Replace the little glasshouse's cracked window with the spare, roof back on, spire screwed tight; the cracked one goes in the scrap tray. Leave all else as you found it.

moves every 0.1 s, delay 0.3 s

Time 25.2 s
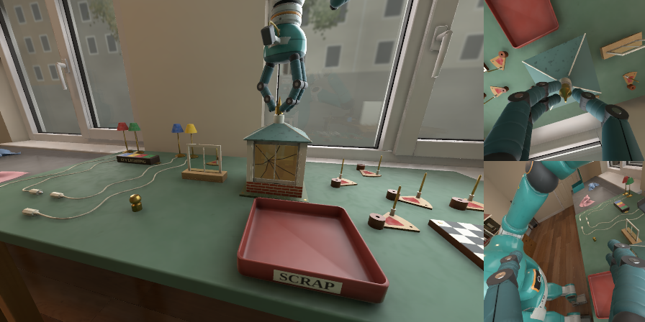C517 R524455292407536501518543589126t500425646i512574647m488574647e620489261 L522495350500600501438499578016t500520645i512487646m488487646e465434301 E507517

L500500500500559501500t500499501
L500500500500559501500t500500501m500499501
L500501500499559500500
L500501500499559500500e498502500
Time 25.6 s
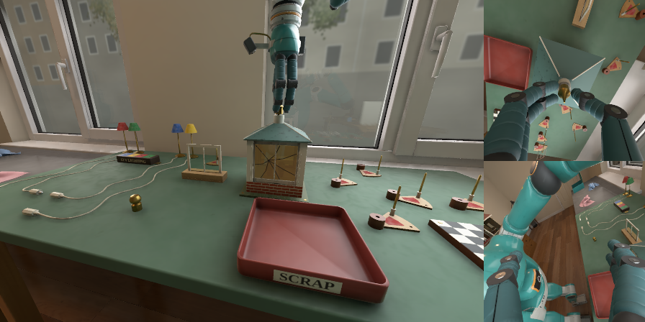C517 R524455292407536501518543589126t500425646i512574647m488574647e620489261 L522495350500600501533499595019t500519645i512482646m488483646e464436303 E507517

L500500500500560501500
L500499500501560501500
L500501499500560500500
L500500500500559500500
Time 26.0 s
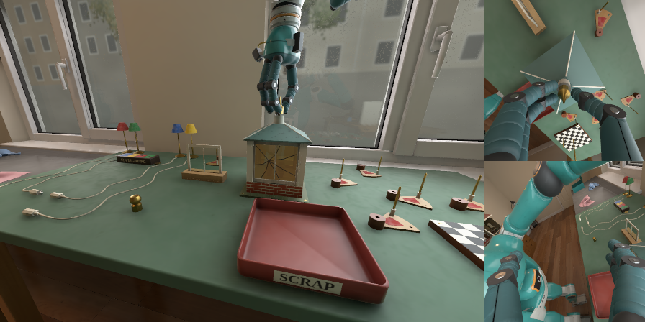C517 R524456292407536501518543589126t500425646i512574647m488574647e620489261 L522495350500600501589500545019t500519646i512482646m488482647e464438303 E507517

L500500500500559501500
L500500500500560501500
L500501500499560500500
L500501500499559500500
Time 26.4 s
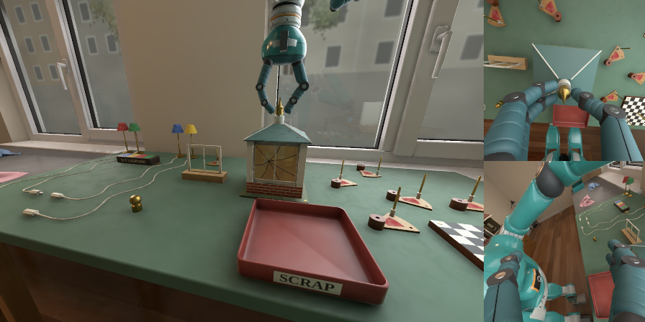C517 R524456292407536501518543589126t500425646i512574647m488574647e620489261 L522496350500600501586501449019t500519646i512482646m488482647e463440304 E507517

L500500500500560501500t500496500i500502501m500504500
L500499500500560501500t500495500i500504501m500506500
L500500500500557500500t500495500i500504500m500506500
L500501500500537500500t500500499i500506500m500506500
